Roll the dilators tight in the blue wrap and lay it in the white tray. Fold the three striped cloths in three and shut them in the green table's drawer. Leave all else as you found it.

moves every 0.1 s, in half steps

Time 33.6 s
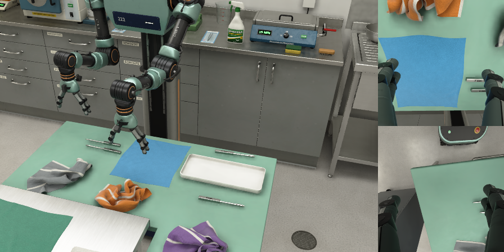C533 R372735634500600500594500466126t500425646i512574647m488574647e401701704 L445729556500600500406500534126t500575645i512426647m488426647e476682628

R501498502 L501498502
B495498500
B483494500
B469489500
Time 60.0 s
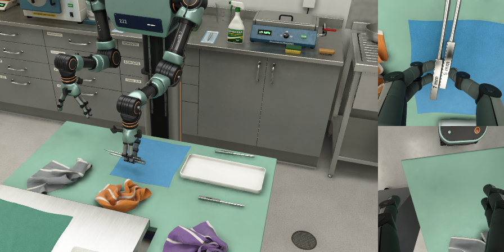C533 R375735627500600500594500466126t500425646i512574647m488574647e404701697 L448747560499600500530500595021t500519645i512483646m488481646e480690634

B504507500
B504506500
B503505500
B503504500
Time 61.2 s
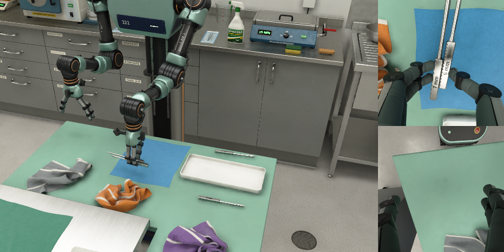C533 R378735622500600500594500466126t500425646i512574647m488574647e407701692 L451747556499600500530500595021t500519645i512483646m488481646e483690629

B505507500
B505508500
B505509500
B506509500
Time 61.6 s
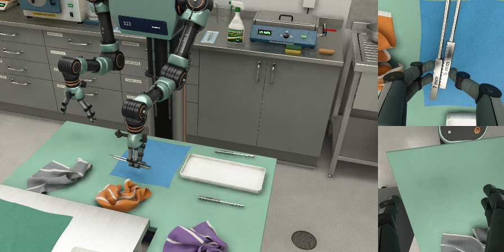C533 R381735619500600500594500466126t500425646i512574647m488574647e410701689 L454747552500600500530500595021t500519645i512483646m488481646e486690626

B506509500
B506509500
B506508500
B505508500
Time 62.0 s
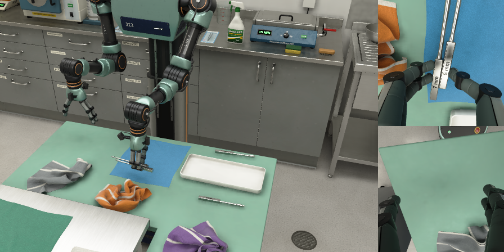C533 R383735615500600500594500466126t500425646i512574647m488574647e412701686 L457747549499600500530500595021t500519645i512483646m488481646e488690622

B505507500
B504507500
B503505500
B503505500
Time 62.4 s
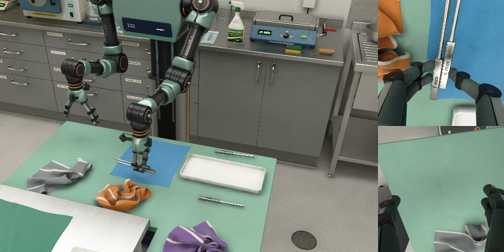C533 R385735613500600500594500466126t500425646i512574647m488574647e414701683 L458747546499600500530500595021t500519645i512483646m488481646e491690620

hold
B501502500
hold
hold
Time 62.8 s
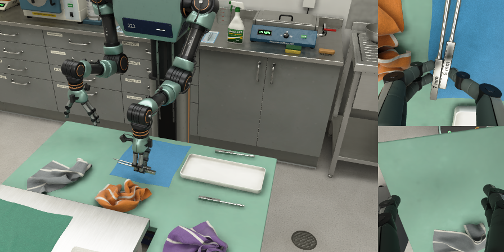C533 R386735612500600500594500466126t500425646i512574647m488574647e415701682 L459747546499600500530500595021t500519645i512483646m488481646e491690619

hold
hold
hold
L501498502
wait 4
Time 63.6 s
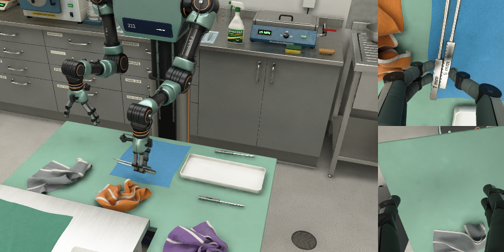C533 R386735612500600500594500466126t500425646i512574647m488574647e415701682 L459747546499600500530500595021t500519645i512483646m488481646e491690619

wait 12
Lm500517493
hold
hold
Lt500480492
L501496504
L506496509
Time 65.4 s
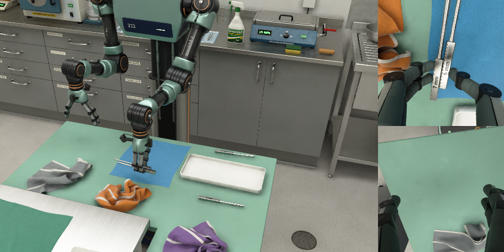C533 R386735612500600500594500466126t500425646i512574647m488574647e415701682 L459747546500600500530500595021t500520645i512483646m488481646e491690619

L512498515500498500500m500516494
L520498522500496500500
L525500531500496500500
L529504536500494500500
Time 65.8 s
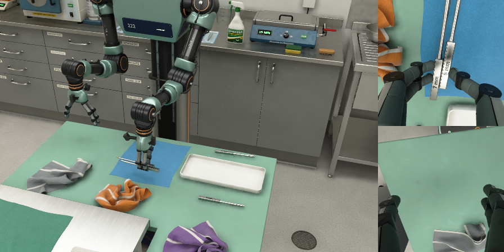C533 R386735612500600500594500466126t500425646i512574647m488574647e415701682 L462747550499600500528500596021t500520645i512483646m488481646e493693624

L530508538500494500500
L527508535500494500500
L523512532500494500500
L521514526500494500500
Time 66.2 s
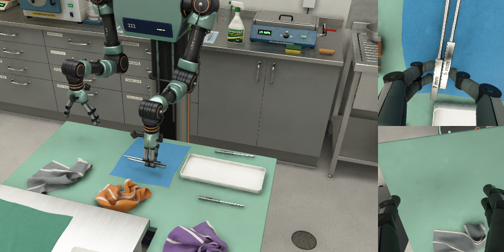C533 R386735612500600500594500466126t500425646i512574647m488574647e415701682 L468749556499600500524500597021t500520645i512483646m488481646e497697631

L518518523
L514524518499498498500
L510524513
L506518509
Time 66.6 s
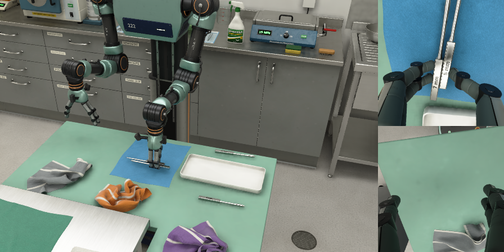C533 R386735612500600500594500466126t500425646i512574647m488574647e415701682 L471754560500600500521500598021t500520645i512483646m488481646e499699635

L502508506
L501502504
hold
hold
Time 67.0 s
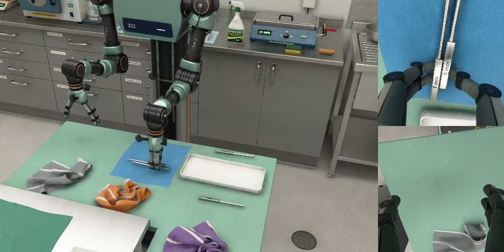C533 R386735612500600500594500466126t500425646i512574647m488574647e415701682 L471756561500600500521500598021t500520645i512483646m488481646e500699636

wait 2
L500498500
L500500500
L501500502
L501500502501500502500
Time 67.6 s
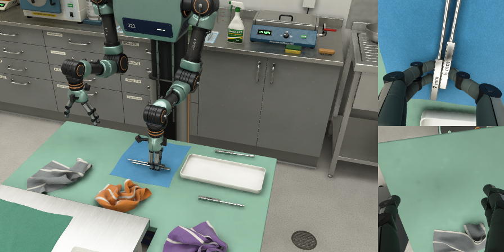C533 R386735612500600500594500466126t500425646i512574647m488574647e415701682 L471757561500600500521500598021t500520645i512483646m488481646e500699636

L501500502
L501500502
hold
L501500502
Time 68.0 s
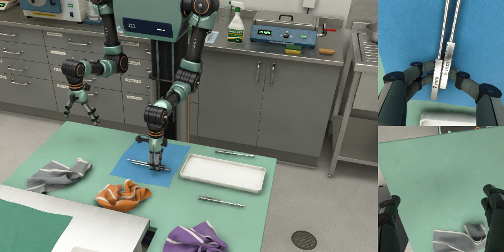C533 R386735612500600500594500466126t500425646i512574647m488574647e415701682 L471757561500600500521500598021t500520645i512483646m488481646e500699636

L501500502
L501500502
L501500502
L501500502
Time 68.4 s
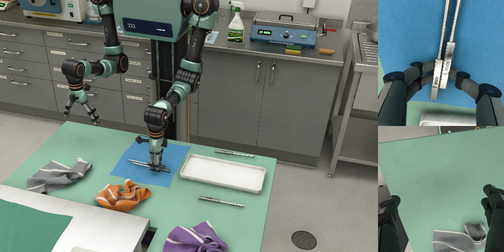C533 R386735612500600500594500466126t500425646i512574647m488574647e415701682 L472758561500600500521500598021t500520645i512483646m488481646e500699636

L501500502t500479491i500516494m500515495
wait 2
L501498502t500481492i500514495m500514495
L501494502t500490496i500506498m500507498
Lt500502500i500495500m500497500
Lt500507500i500491500m500493500
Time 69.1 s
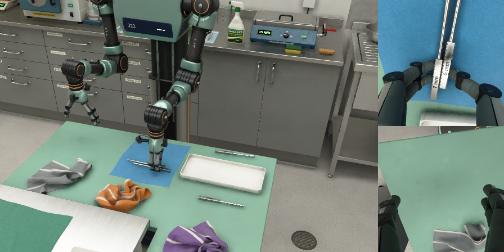C533 R386735612500600500594500466126t500425646i512574647m488574647e415701682 L472758561500600500521500598022t500520645i512483647m488480646e500699636

Lt500508500i500491500m500493500
Lt500507500
Lt500503500i500497500m500498500
hold
